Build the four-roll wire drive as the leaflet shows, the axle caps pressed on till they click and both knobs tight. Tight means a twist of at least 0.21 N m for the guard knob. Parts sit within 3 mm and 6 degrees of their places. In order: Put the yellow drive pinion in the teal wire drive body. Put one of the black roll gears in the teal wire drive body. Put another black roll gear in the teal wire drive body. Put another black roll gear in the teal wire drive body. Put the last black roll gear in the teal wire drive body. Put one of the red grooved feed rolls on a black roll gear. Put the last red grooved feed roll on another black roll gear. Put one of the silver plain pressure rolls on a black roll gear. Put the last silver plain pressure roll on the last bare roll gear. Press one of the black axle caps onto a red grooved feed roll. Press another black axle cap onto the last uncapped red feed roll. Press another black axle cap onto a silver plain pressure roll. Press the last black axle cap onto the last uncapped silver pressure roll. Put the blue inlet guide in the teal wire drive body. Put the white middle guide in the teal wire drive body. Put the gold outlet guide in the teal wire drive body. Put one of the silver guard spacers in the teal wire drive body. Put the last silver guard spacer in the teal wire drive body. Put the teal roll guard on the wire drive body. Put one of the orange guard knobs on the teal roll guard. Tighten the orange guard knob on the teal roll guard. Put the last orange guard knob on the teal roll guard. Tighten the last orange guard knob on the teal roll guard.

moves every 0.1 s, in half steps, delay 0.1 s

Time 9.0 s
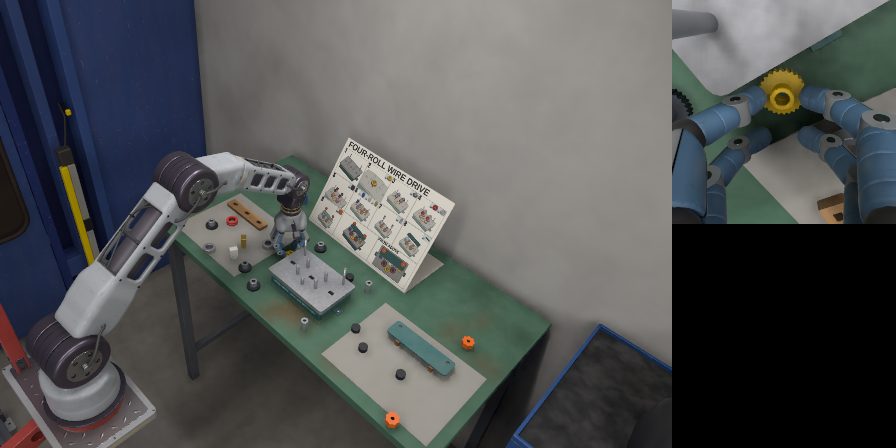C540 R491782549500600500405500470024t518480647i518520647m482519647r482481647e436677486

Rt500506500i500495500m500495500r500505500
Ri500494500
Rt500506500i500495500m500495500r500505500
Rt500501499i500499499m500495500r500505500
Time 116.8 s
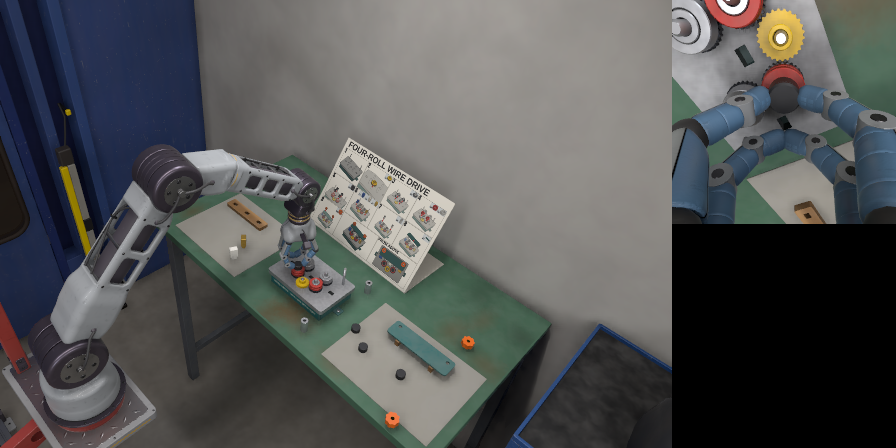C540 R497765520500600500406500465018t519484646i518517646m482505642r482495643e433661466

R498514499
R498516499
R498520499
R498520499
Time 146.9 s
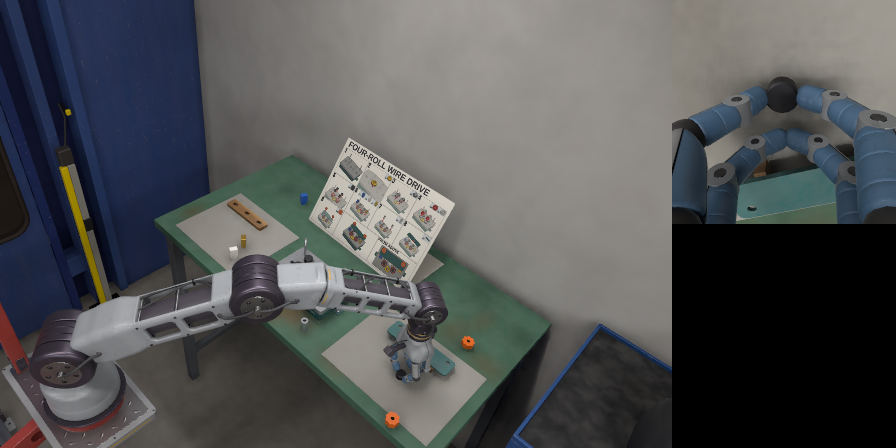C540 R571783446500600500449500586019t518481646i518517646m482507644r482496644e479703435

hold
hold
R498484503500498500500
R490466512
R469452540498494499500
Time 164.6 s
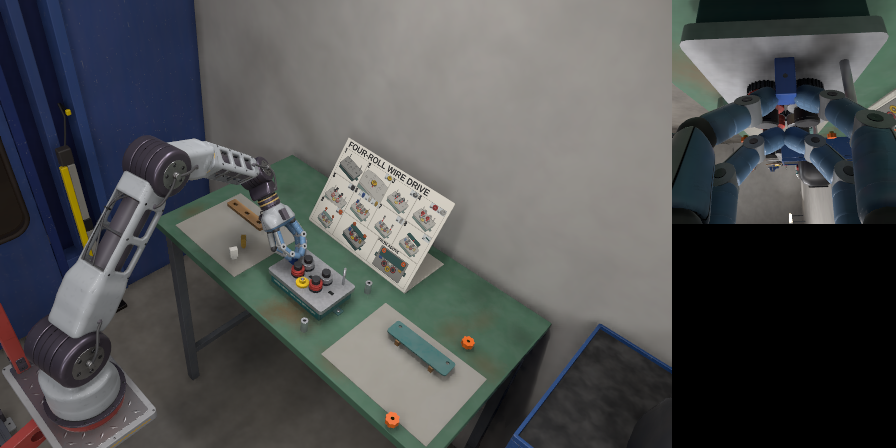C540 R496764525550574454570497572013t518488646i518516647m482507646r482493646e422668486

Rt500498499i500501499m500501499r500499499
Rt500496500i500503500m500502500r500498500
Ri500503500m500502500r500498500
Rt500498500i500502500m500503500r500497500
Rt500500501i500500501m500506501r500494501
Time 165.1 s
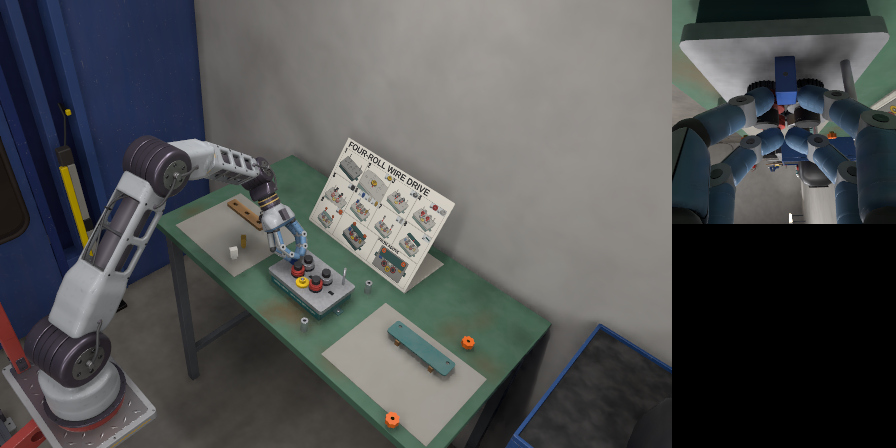C540 R497764525550574454570497572018t518485646i518519646m482508645r482492645e422668486

R500498500t500500501i500498500m500506501r500493501
Rm500505501
Rt500499500i500497500m500504501
R500498500i500498500
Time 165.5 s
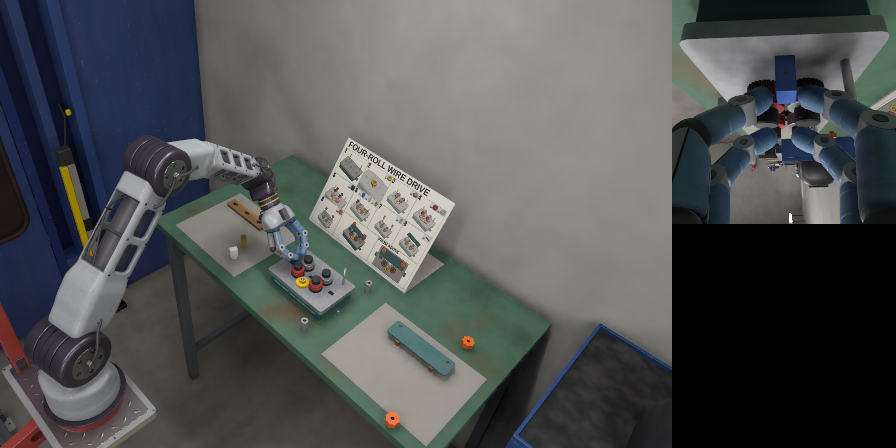C540 R497764525550574454570497572018t518484647i518518646m482514646r482485646e422668486

hold
hold
hold
R491488503500494500500t500497500i500503500m500503500r500496500
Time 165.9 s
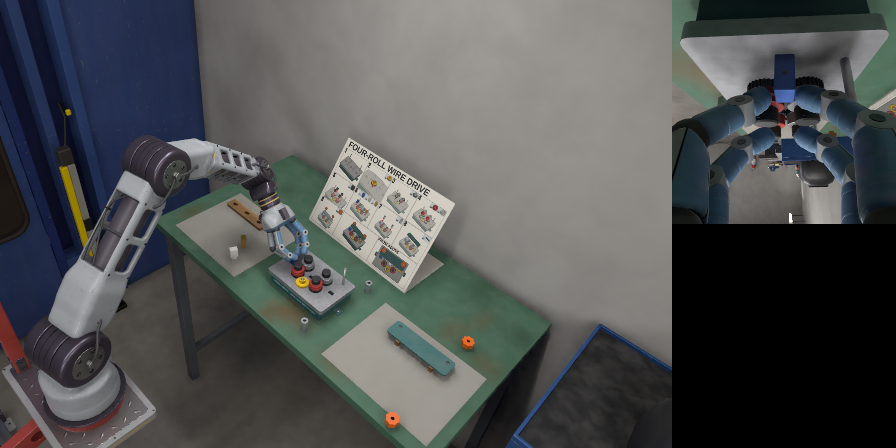C540 R497763525550574454570497572017t518484646i518517646m482516647r482484646e422668486

R478476507500486500500t500494500i500506500m500506500r500493500
R452474514502470501500
R432488520501452503500
R416498522499438502500
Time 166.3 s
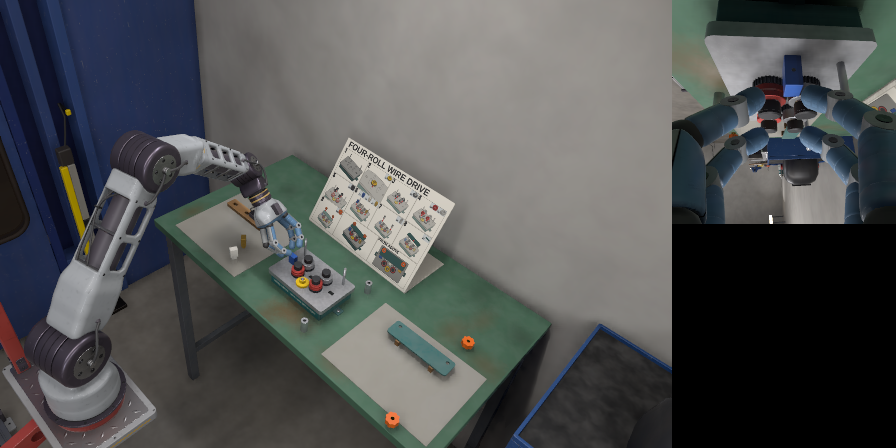C540 R490760527556574463558497581028t518478646i518522647m482521647r482478646e417664483

R415510523499432502500
R416514522499428502500
R419518521499426502500
R419520521499428502500
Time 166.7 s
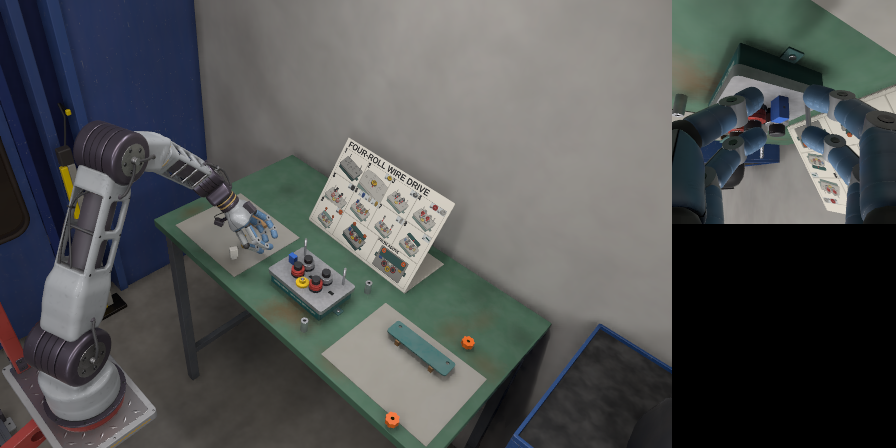C540 R473762533567574492512499599029t518478646i518523647m482522647r482477646e405654474

R419522521498432503500
R430520519498446503500
R444516516501460503500
R463514512501476503500
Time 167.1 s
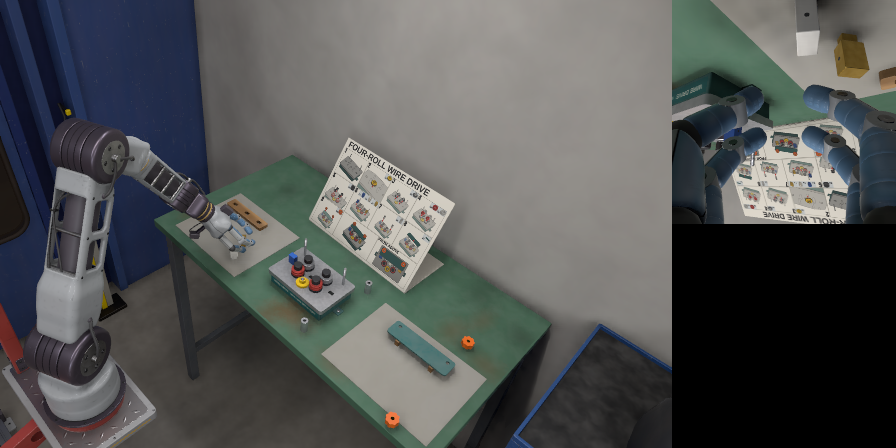C540 R458766538563575520469501595029t518478646i518523647m482522647r482477646e398649467

R477510506499486502500
R488508504500494500500
hold
hold
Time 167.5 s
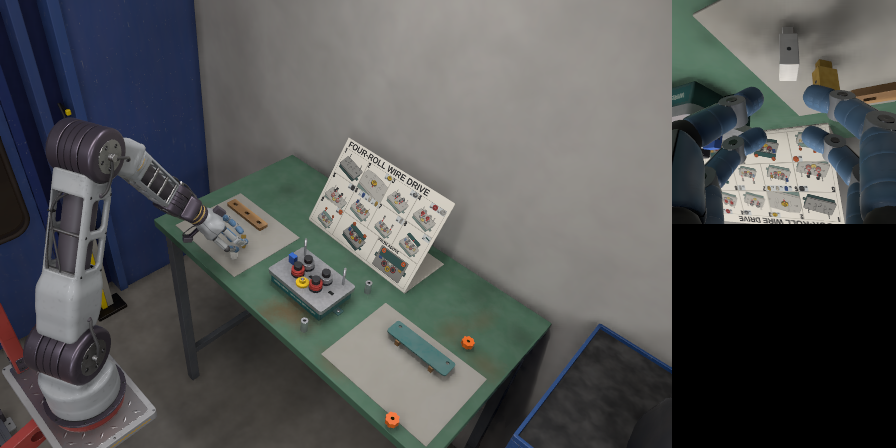C540 R453768540561575526460500592029t518478646i518523647m482522647r482477646e396648466

hold
R499500502500504500500
R498500503500506500500
R498504503500508500500
R501506503500508500500
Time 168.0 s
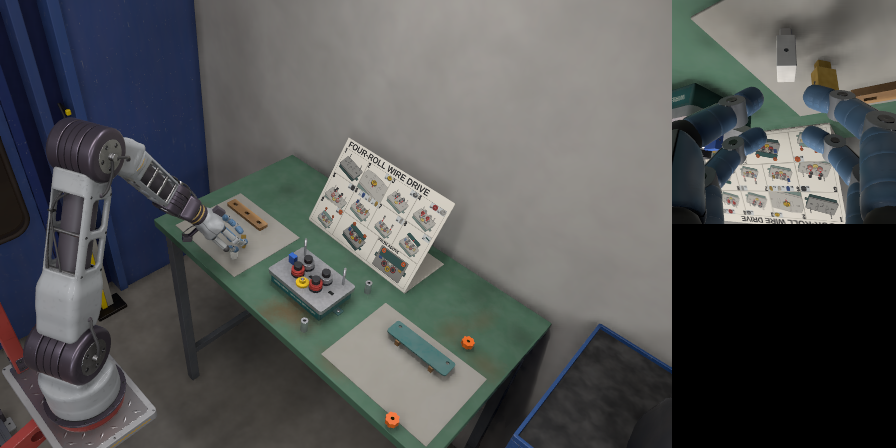C540 R453768540561575525462500593029t518478646i518523647m482522647r482477646e396648467

R501512503500506500500
R499514502
R500518500
R500518500
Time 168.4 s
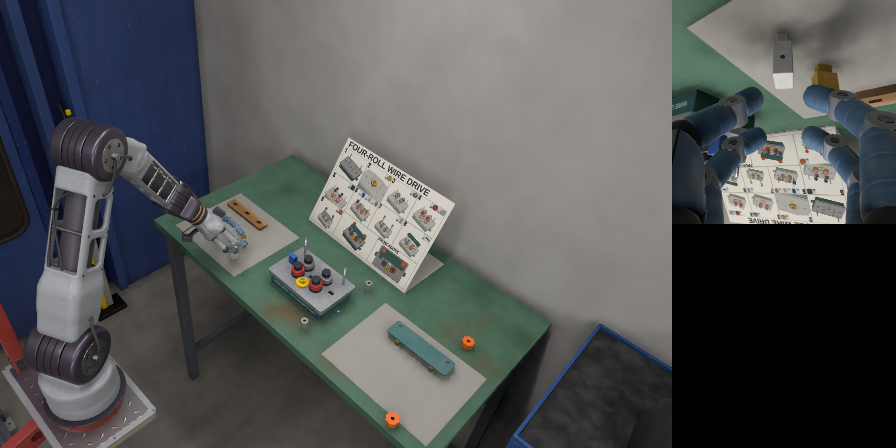C540 R453770541562575522466500594029t518478646i518523647m482522647r482477646e396650470

R500516500
R498510499
R500506500
R500502500
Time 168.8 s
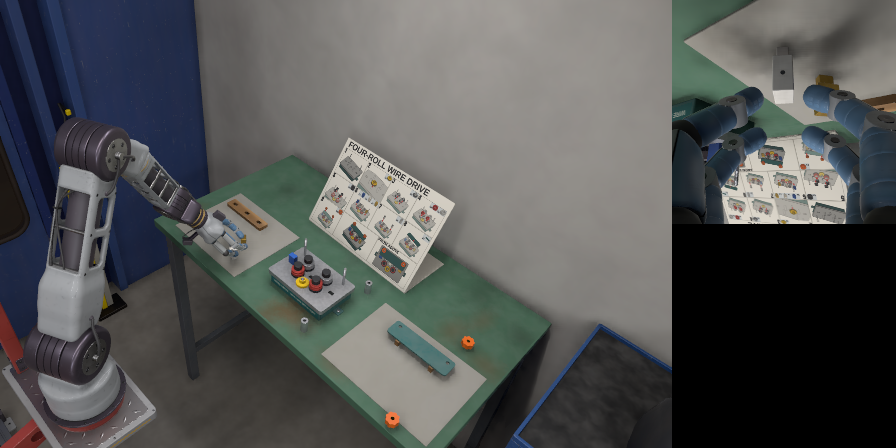C540 R453773541562575522466500594029t518478646i518523647m482522647r482477646e397651472

hold
hold
Rt500503500i500497500m500497500r500503500
Rt500505500i500495500m500495500r500504500
hold
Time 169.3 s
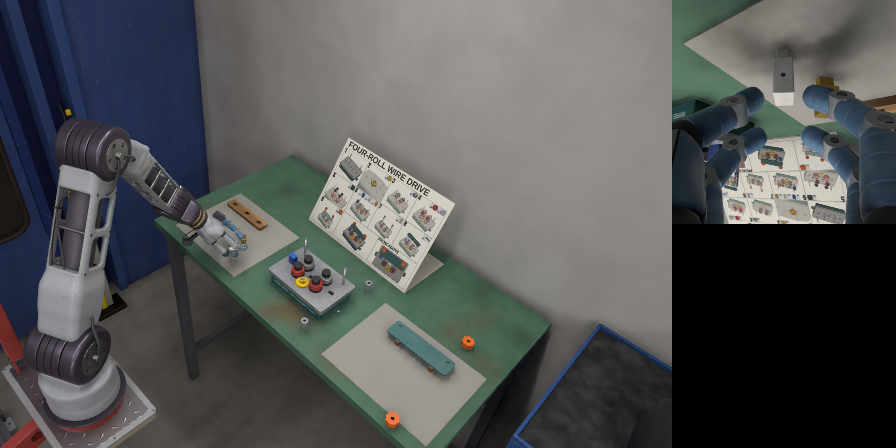C540 R453773541562575522466500594027t518479646i518521647m482521647r482478646e397651472

Rt500505500i500495500m500495500r500504500
Rt500505500i500495500m500495500r500504500
Rt500505500i500495500m500495500r500504500
Rt500505500i500495500m500495500r500504500
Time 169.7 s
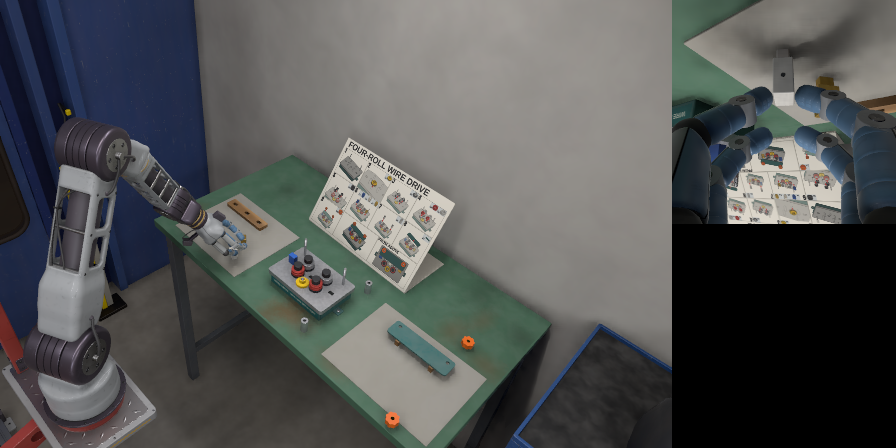C540 R453773541562575522466500594014t518485646i518516647m482515647r482483646e397651472

Rt501500500i500499500m500495500r500504500
Rm500495500r500504501
Rm500495500r500504501
Rm500495500r500505500
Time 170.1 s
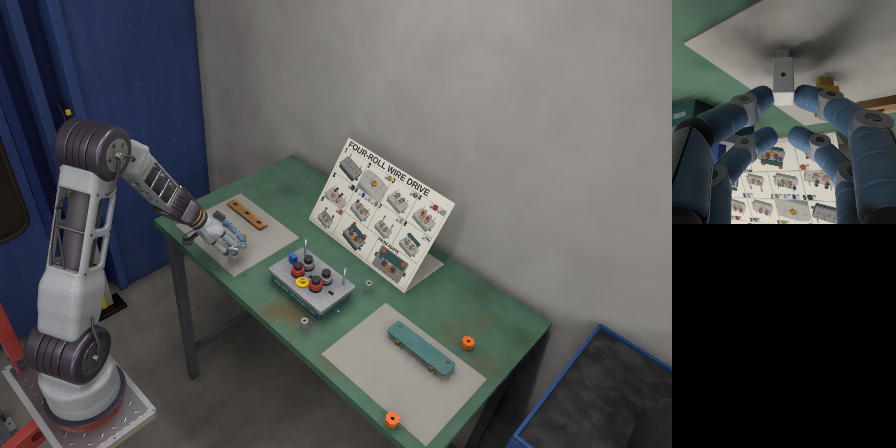C540 R453773541562575522466500594014t519485647i518515647m482510647r482487647e397651472

Rm500495500r500506500
Rr500506500
Ri500498499m500499499r500501499
Rt500513495i500481492m500483491r500517491
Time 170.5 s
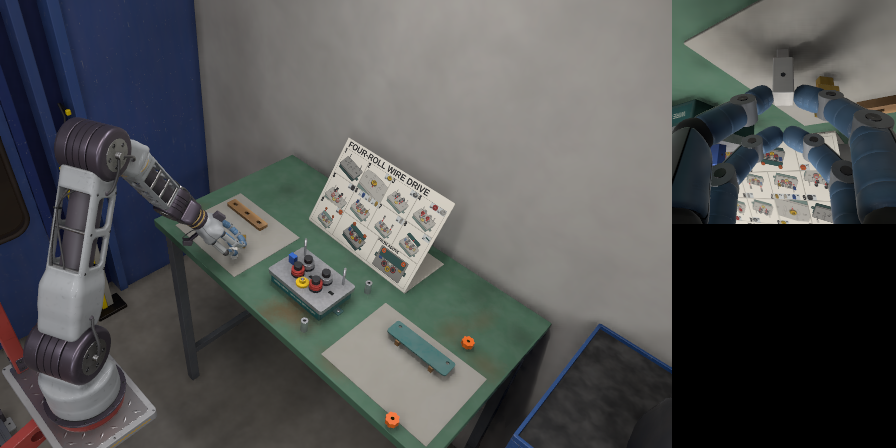C540 R453773541562575522466500594014t519485647i518515647m482506647r482492648e397651472

Rt500524488i500466481m500468478r500532479
Rt499531481i500458471m500460468r500540469
hold
Rm500461469
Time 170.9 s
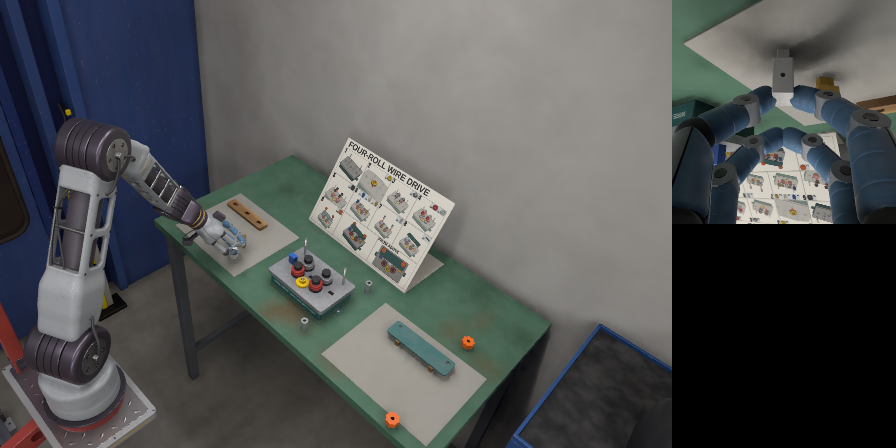C540 R453773541562575522466500594008t518488646i518512646m482503645r482494645e397651472

Rt500529482
hold
hold
R504482498500502500500
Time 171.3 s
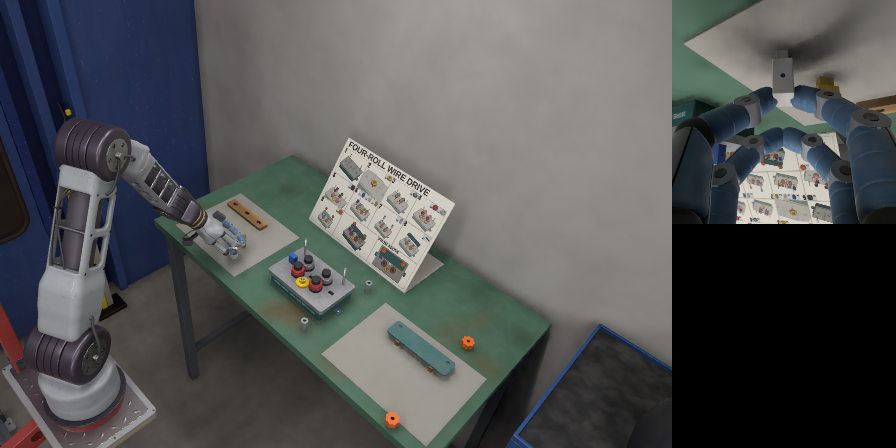C540 R453773541562575522466500594008t518488645i518512646m482503645r482494645e397651472

R513466494499506502500
R540452483499516502500
R567450470500530500500
R588444460502544501500
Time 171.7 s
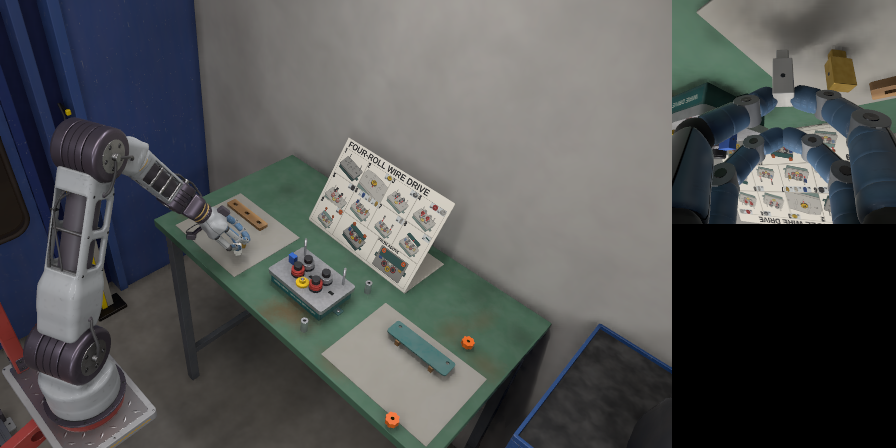C540 R459766538563576517474500596008t518488645i518512646m482503645r482494645e397649468

R596442456501552503500
R601442456499558502500
R601444456500562500500
R602448454500566500500
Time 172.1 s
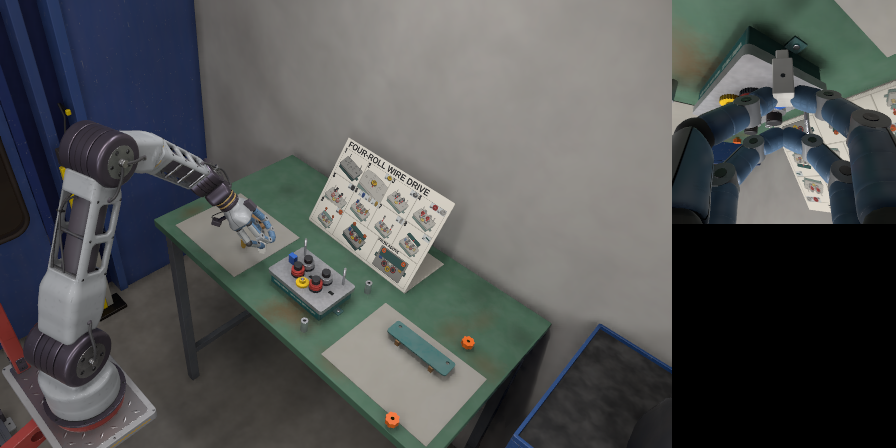C540 R478754528564577493511499599008t518488645i518512646m482503645r482494645e403649465

R605452454500566500500
R609470454499564502500
R607492453500558500500
R590530458500546500500
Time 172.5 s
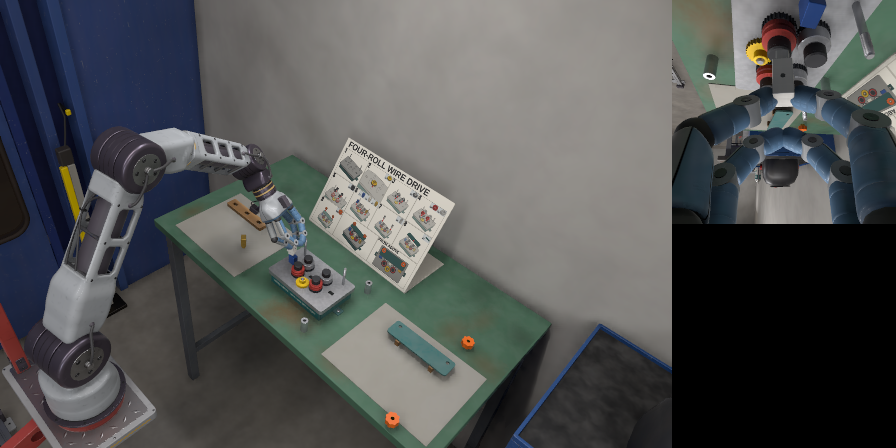C540 R499746517553578466554499584008t518488645i518512646m482503645r482494645e414654469

R563558470501530498500
R535564483498516499500
R516548494498508499500i499458471
R503534499
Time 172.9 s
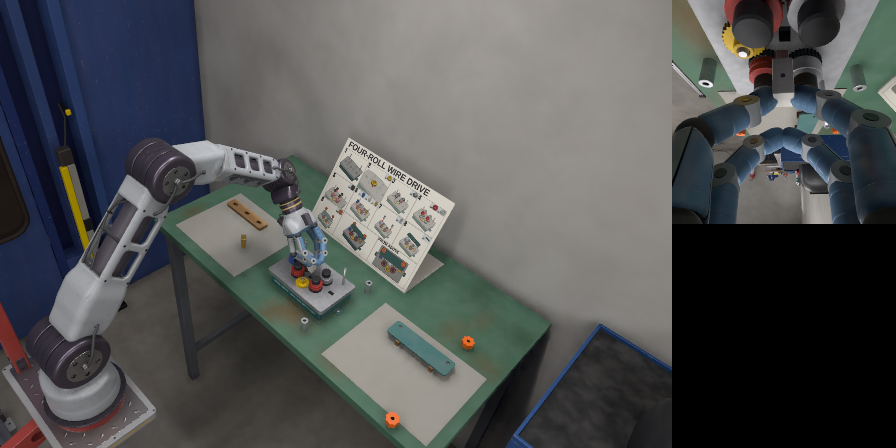C540 R511756511545577456570500572008t518488645i518512646m482503645r482494645e427663475

R500524500501500498500t501529483i499458471
Ri499458471
Ri499458471
R500500500i499458471
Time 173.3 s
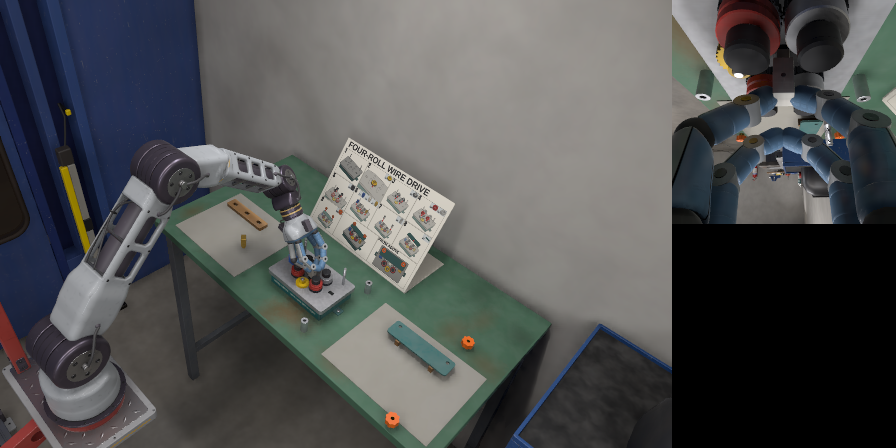C540 R511760511546577456570499571008t519488645i518512646m482503645r482494645e429665477

Ri499458471
Ri499458471
R501502503497500501500i499458471
R501504503i499458471
R502508501497500501500i499458471
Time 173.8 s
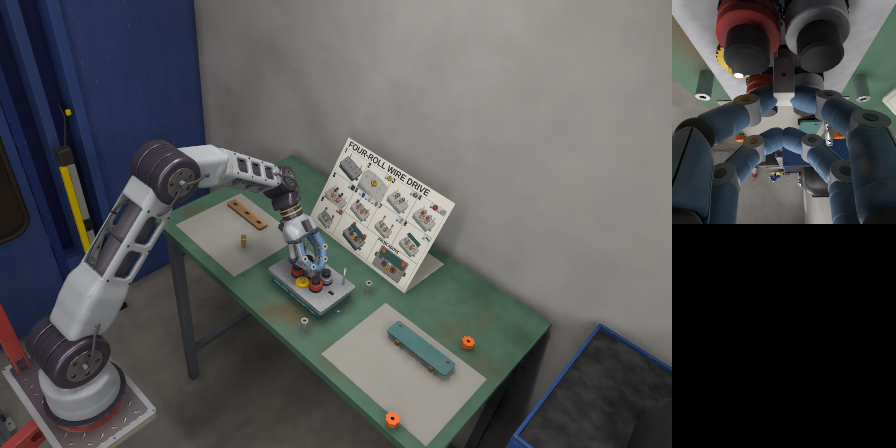C540 R511761511546577456570499571008t519488645i518512646m482503645r482494645e429665477

R502506497
R503510499
R500508500
R500510500
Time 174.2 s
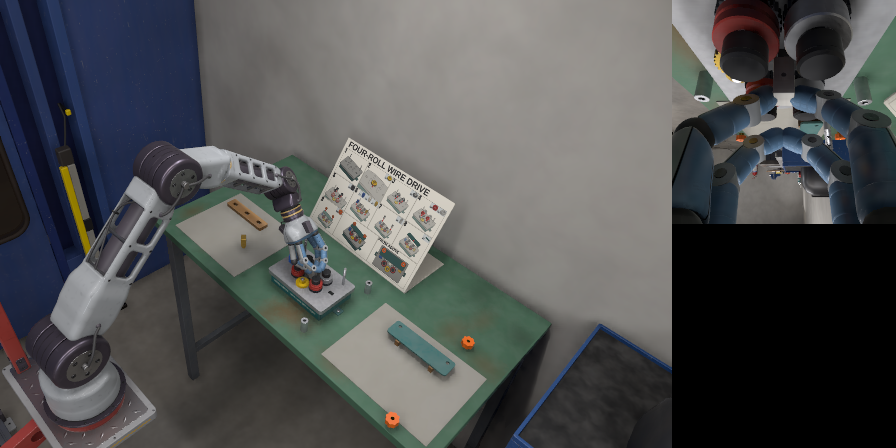C540 R511762511545577455570500571008t519488645i518512646m482503645r482494645e429667478

R500508500
R500510500
R500508500
R500506500
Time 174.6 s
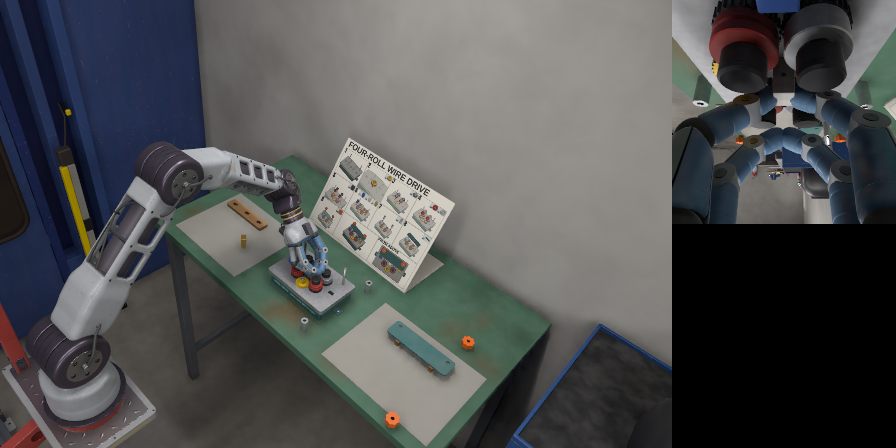C540 R511764511545577455570500571008t519488645i518512646m482503645r482494645e430667478

hold
R500500500
hold
hold
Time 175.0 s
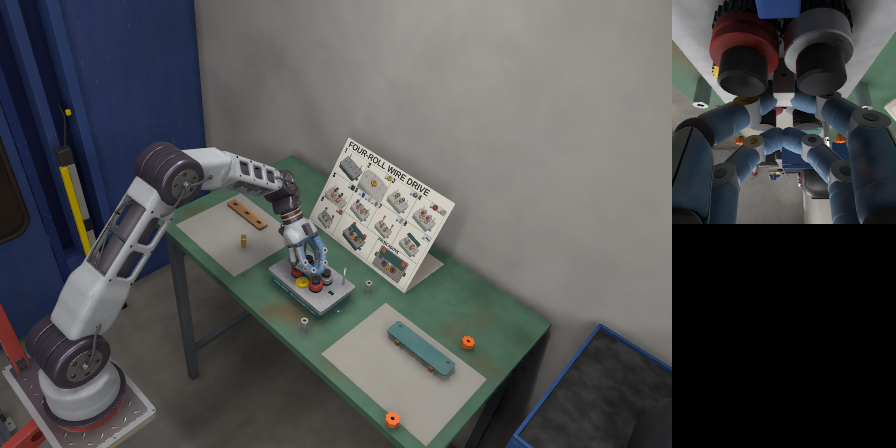C540 R511764511545577455570500571008t519488645i518512646m482503645r482494645e430667478

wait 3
Rt499525486i499463477m500465475r500534476
Rt500511495i500483493m500484492r500516492
Rt500499500i500499500m500499500r500501500
Ri500501500m500501500r500499500
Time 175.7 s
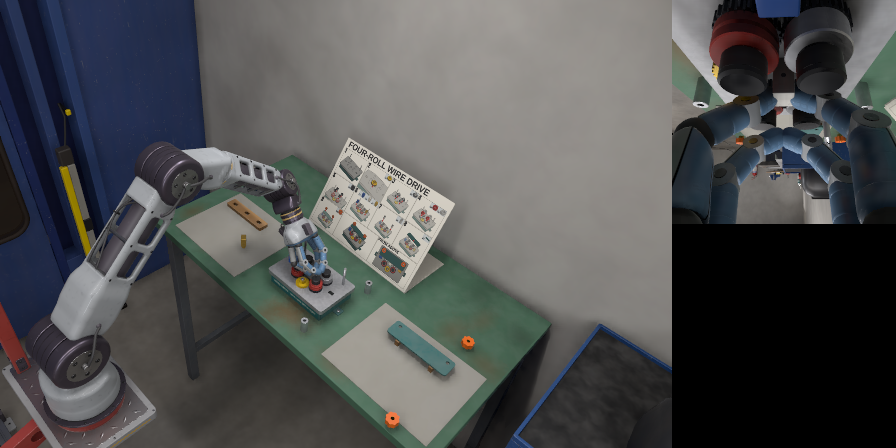C540 R511764511545577455570500571009t519488646i518513646m482504645r482494645e430667479

R501500498
Rt500500499m500500499r500500499
Rt500498499i500501499m500501499r500499499
Rt500497500i500502500m500502500r500498500
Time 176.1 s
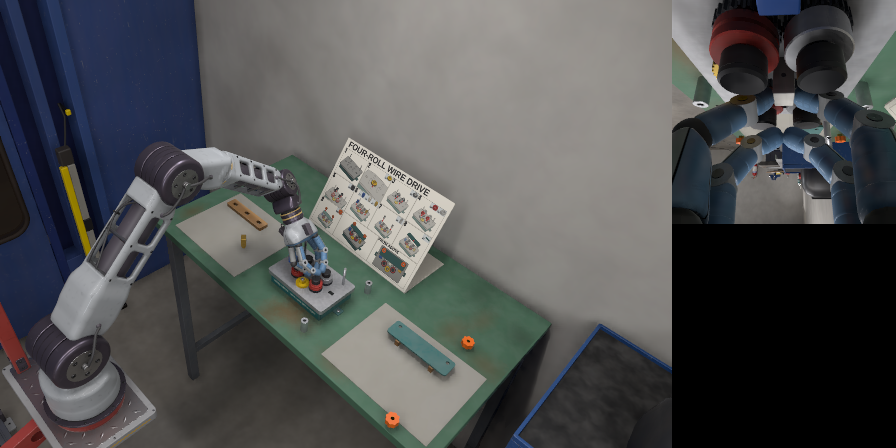C540 R511764511545577455570500571013t519486646i518515646m482506646r482492646e430667478

Ri500503500m500502500
Ri500502500m500502500r500498500
Ri500501500m500506500r500494500
Rt500500501i500499501m500508501
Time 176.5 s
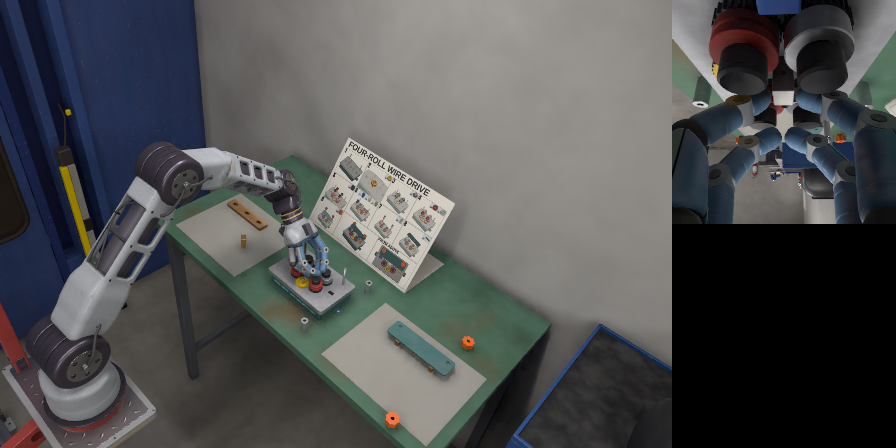C540 R511764511545577455570500571018t519483646i518517646m482508646r482490646e430667478

Rt500501501r500495501
R500498500m500505501
hold
Rt499500500
